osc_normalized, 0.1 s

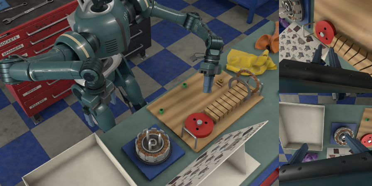R 360 -389 1187, 0 0 -100, 0 100 0, 110. L 563 57 1009, 24 -60 -76, 20 80 -57, 20. Base. Camera 902 -828 2032, -43 51 -74, 81 59 -6

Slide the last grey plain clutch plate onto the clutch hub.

[0.000, 0.000, 0.000, 0.000, 0.000, 0.000, -1.00, 0.051, 0.117, 0.018, 0.107, -0.037, -0.001, 0.63, 0.000, 0.000, 0.000]
